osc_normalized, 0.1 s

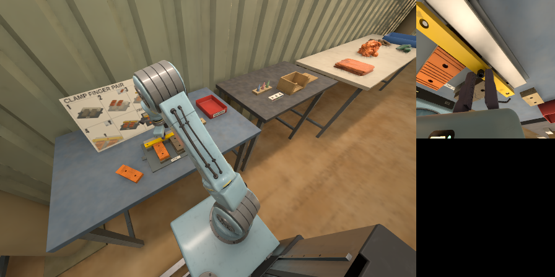R 582 62 66, -1 0 -100, 88 -47 0, 19. Base. Camera 5 142 636, 55 -36 -76, -55 -84 0

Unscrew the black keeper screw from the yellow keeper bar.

[-0.007, -0.009, 0.000, -0.004, -0.011, -0.349, 0.48, 0.000, 0.000, 0.000]
